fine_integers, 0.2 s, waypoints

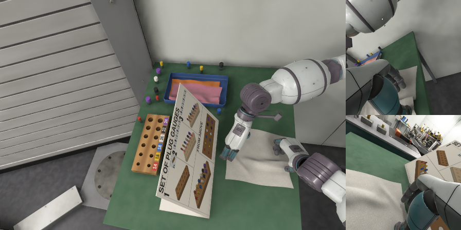R 883 18 31, 6 -2 -100, 53 85 2, 54, tips 21 21 154, 29 95 154, 6 95 154. L 694 53 32, 5 -1 -100, -24 97 -2, 46, tips 21 -25 153, 30 -92 154, 6 -92 155. Base. Camera 968 414 945, 17 -51 -84, -98 -11 -14
88340,1818,3125,8566,29581,-10,5423,2147,2051,15352,2947,9521,15448,560,9508,15448,69423,5278,3236,-3816,30697,-211,4642,2129,-2484,15291,2960,-9158,15449,608,-9174,15474,0,0,0

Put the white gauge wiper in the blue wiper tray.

88337,1820,2525,8567,29598,0,5418,2130,2015,15361,2977,9596,15466,562,9495,15470,69422,5280,2536,-3831,30700,-187,4657,2139,-2457,15292,2965,-9210,15488,610,-9193,15480,-6,15,3
